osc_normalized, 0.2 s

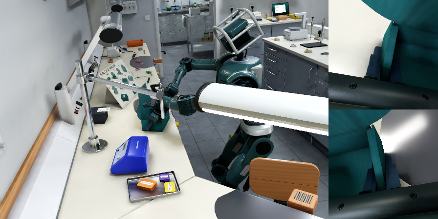R 535 -101 898, 55 -10 -83, -19 -98 -1, 10. L 574 75 898, 54 -9 -84, -18 -98 -1, 9. Base. Camera 299 1735 1715, 9 -92 -39, -99 -7 -8

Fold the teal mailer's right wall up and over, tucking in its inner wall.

[0.004, -0.001, 0.001, 0.000, 0.000, 0.000, 0.87, 0.000, 0.000, 0.000, 0.000, 0.000, 0.000, 0.85, 0.000, 0.000, 0.000]
